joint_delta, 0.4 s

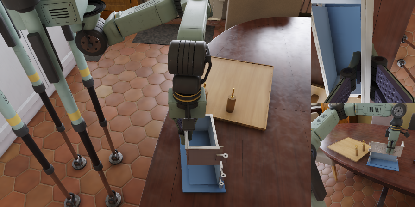R joints 4 109 84 100 71 93 -9, 499 -412 912, 1 1 -100, -99 11 -1, 2. Torso joints 591. Base. Camera 428 -818 1431, 0 72 -69, 100 -7 -7

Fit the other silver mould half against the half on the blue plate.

R521490517498510482476498 B500500500
